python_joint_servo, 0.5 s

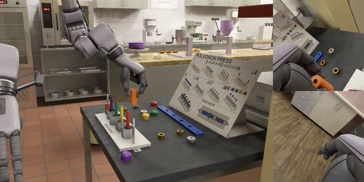R joints 39 -20 31 147 38 -152, 620 59 124, 0 0 -100, 100 0 0, 96, tips 15 -12 123, 26 105 124, 5 106 125, -16 106 122, -40 102 103. L joints -19 13 107 -24 -77 76, 325 426 160, 0 0 -100, -39 -92 0, 15, tips 15 -32 124, 22 -63 125, 5 -62 125, -12 -42 56, -28 -39 51. Torso joints 725. Base. Camera 1143 117 397, -90 35 -25, 37 93 0
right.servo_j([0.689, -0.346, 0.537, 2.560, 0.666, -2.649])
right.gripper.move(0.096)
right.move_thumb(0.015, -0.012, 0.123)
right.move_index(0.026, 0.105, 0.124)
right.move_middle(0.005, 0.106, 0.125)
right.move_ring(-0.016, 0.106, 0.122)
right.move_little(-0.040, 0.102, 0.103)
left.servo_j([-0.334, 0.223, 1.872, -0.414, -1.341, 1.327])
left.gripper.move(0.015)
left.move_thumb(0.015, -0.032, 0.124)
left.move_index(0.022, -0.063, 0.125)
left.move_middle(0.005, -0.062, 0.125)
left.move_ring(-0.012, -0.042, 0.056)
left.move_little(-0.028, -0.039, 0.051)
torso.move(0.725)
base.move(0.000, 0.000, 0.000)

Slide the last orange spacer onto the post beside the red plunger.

right.servo_j([0.690, -0.346, 0.534, 2.561, 0.665, -2.649])
left.servo_j([-0.110, 0.109, 1.672, -0.475, -1.269, 1.157])
left.gripper.move(0.000)
left.move_thumb(0.017, -0.051, 0.118)
left.move_index(0.021, -0.051, 0.122)
left.move_middle(0.005, -0.053, 0.121)
left.move_little(-0.027, -0.039, 0.052)
